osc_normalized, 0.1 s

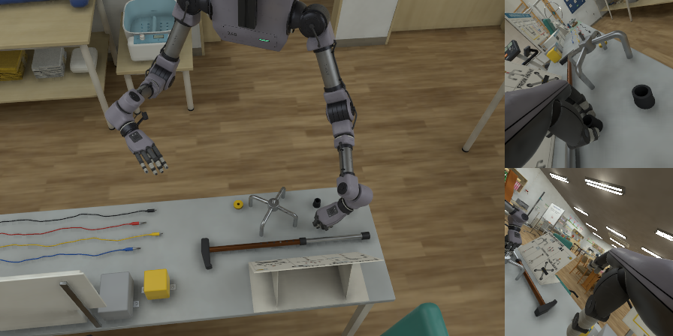R 579 -191 318, 33 47 -82, 47 67 58, 96, tips 15 -12 123, 26 105 124, 5 106 125, -16 106 122, -40 102 103. L 478 423 32, 0 0 -100, -49 87 0, 17, tips 15 -28 124, 22 -60 125, 5 -61 125, -12 -41 57, -27 -39 53. Base. Camera 1419 378 1669, -56 -15 -82, -28 96 1

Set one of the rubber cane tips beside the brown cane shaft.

[0.000, 0.000, 0.000, 0.000, 0.000, 0.000, -1.00, 0.000, 0.000, 0.000, 0.000, 0.000, 0.000, 0.000, 0.000, 0.000, 0.000, 0.000, 0.000, 0.000, 0.000, 0.000, 0.001, 0.007, -0.006, 0.006, 0.005, 0.003, 0.96, -0.002, 0.031, 0.012, 0.000, -0.010, 0.004, 0.000, -0.011, 0.007, 0.000, 0.000, 0.000, 0.000, 0.000, 0.000, 0.000, 0.000, 0.000]
